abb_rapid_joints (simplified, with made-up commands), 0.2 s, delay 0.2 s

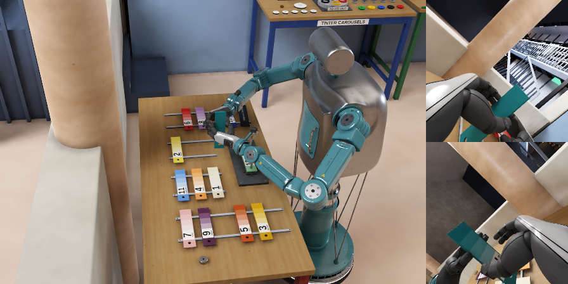R joints 49 45 -58 108 51 -3 96, 529 -36 195, 2 100 1, 100 -2 0, 56, tips 15 12 125, 21 83 126, 4 83 125. L joints 55 41 -61 109 29 -9 121, 530 3 227, 0 -100 0, -100 0 0, 40, tips 15 -19 124, 20 -74 125, 4 -75 125. Torso joints 296. Base. Camera 822 1532 1333, -13 -78 -61, -99 15 2
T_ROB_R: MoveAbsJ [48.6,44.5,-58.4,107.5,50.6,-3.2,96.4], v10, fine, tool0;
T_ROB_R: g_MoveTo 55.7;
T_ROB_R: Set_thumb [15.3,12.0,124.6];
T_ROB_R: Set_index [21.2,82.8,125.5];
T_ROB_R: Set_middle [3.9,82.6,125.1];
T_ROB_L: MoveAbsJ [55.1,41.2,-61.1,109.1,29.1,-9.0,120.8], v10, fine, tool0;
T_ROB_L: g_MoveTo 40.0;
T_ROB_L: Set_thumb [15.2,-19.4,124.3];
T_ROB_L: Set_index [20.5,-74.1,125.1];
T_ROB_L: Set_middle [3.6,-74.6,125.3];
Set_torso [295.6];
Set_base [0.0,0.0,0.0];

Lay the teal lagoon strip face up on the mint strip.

T_ROB_R: MoveAbsJ [42.8,36.9,-51.5,106.8,45.6,-9.3,94.6], v200, fine, tool0;
T_ROB_R: g_MoveTo 45.8;
T_ROB_R: Set_thumb [15.4,16.1,124.6];
T_ROB_R: Set_index [21.1,79.3,125.5];
T_ROB_R: Set_middle [3.9,80.2,125.1];
T_ROB_L: MoveAbsJ [55.1,41.1,-61.1,109.2,29.1,-9.1,120.8], v10, fine, tool0;
T_ROB_L: g_MoveTo 25.5;
T_ROB_L: Set_thumb [15.2,-35.4,121.3];
T_ROB_L: Set_index [21.5,-64.1,123.0];
T_ROB_L: Set_middle [3.9,-69.0,123.4];
